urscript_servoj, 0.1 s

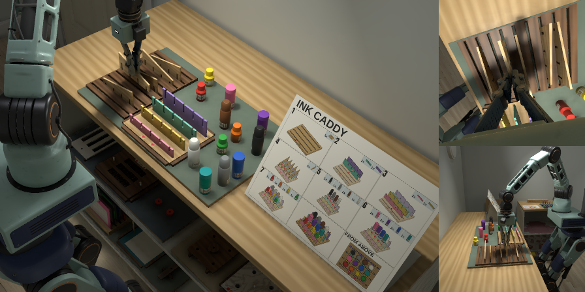R joints -46 42 -21 96 20 46 -73, 481 271 890, 0 0 -100, 100 -1 0, 4. Torso joints 370. Base. Camera -274 -828 1910, 51 48 -71, 72 -69 5
servoj([-0.8036, 0.7316, -0.3638, 1.6750, 0.3443, 0.7954, -1.2763])
rq_move(248)
set_torso([0.370])
set_base([0.000, 0.000, 0.0000])

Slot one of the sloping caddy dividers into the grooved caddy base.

servoj([-0.8432, 0.6515, -0.4502, 1.7214, 0.3545, 0.8536, -1.1556])
rq_move(255)
